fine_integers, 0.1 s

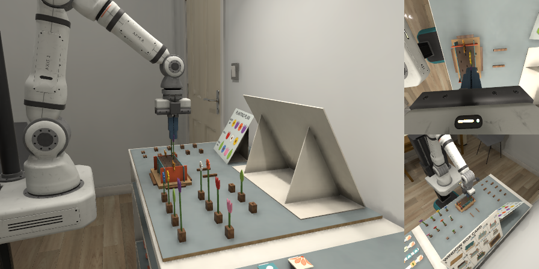R 431 -19 150, -2 0 -100, 100 -8 -2, 1. Camera 161 -956 359, 36 91 -21, 93 -37 -1
43056,-1895,14998,-22954,-21222,196,111

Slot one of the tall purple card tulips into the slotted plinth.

43062,-1923,14983,-22958,-21223,193,12
